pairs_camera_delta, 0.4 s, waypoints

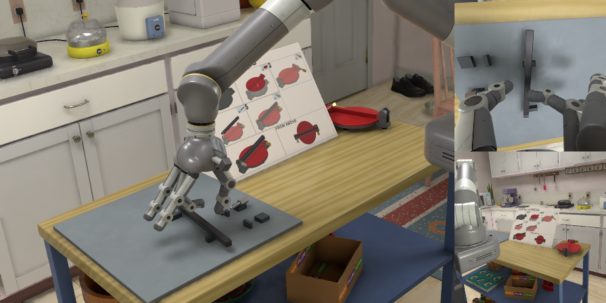R -57 129 1385, -1 94 35, -85 18 -50, 27, tips 0 -47 177, 30 117 164, 0 3 150, -30 112 168. Camera 734, -8 -91 -40

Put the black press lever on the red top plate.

position x=+0 y=+0 z=+1 rotation rx=+0.0 ry=+0.1 rz=+0.0 grip=+7 thumb thumb_x=+0 thumb_y=-1 thumb_z=-3 index index_x=+0 index_y=+0 index_z=-1 middle middle_x=+0 middle_y=+14 middle_z=+10 ring ring_x=+0 ring_y=+5 ring_z=-5
